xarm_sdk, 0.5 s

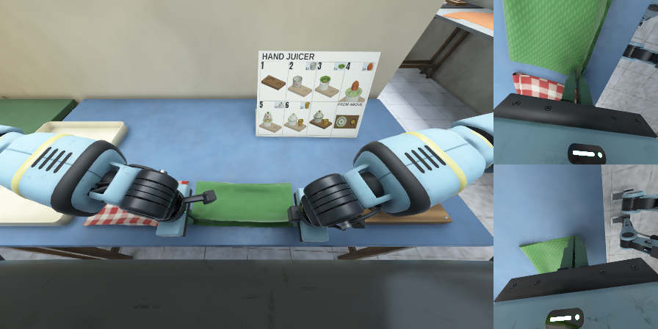R 330 -142 30, 13 0 -99, -99 1 -13, 2. L 341 163 28, 13 0 -99, -99 -1 -13, 5. Base. Head 0 54. Camera 190 0 495, 59 0 -81, 0 -100 0
right.set_servo_cartesian([329.8, -141.9, 29.6, -172.8, -0.1, -90.4])
right.set_gripper_position(12)
left.set_servo_cartesian([340.7, 163.3, 28.4, -172.6, -0.3, -89.2])
left.set_gripper_position(41)
base.move(0.0, 0.0, 0.0)
head.move(0.1, 54.0)

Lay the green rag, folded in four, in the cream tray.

right.set_servo_cartesian([329.4, -142.1, 29.5, -172.4, -0.1, -90.4])
right.set_gripper_position(369)
left.set_servo_cartesian([340.7, 163.4, 28.4, -172.5, -0.3, -89.2])
left.set_gripper_position(367)
base.move(0.0, -0.1, 0.0)
head.move(-0.1, 53.9)
